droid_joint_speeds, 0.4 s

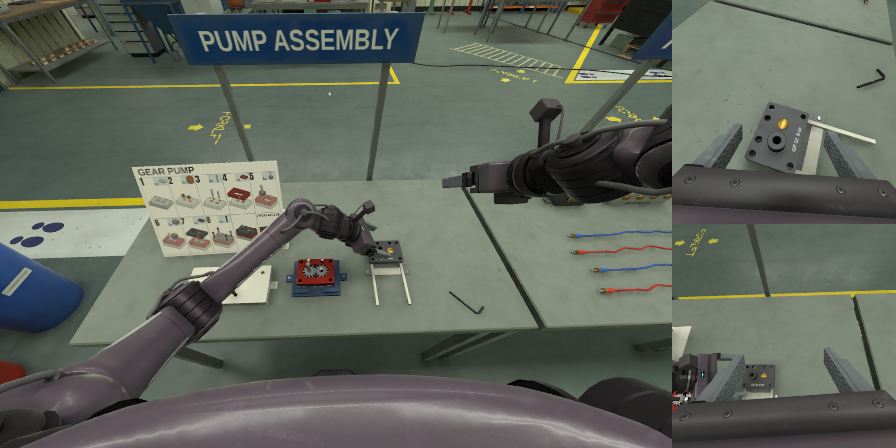R joints 122 87 -96 136 -75 -12 -46, 477 -298 366, 70 6 -71, 8 -100 0, 92. L joints 39 11 -50 79 -55 -23 -142, 511 -152 103, 17 -72 -67, -97 -23 1, 96. Torso joints 850. Base. Camera 131 -5 674, 62 -2 -78, -4 -100 0

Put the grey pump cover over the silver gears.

[0.00, 0.00, 0.00, 0.01, 0.00, 0.00, 0.01, 0.17, 0.37, -0.33, -0.16, -0.83, -0.19, 0.51, -0.51, 0.13, 0.000, 0.000, 0.000, 0.000]
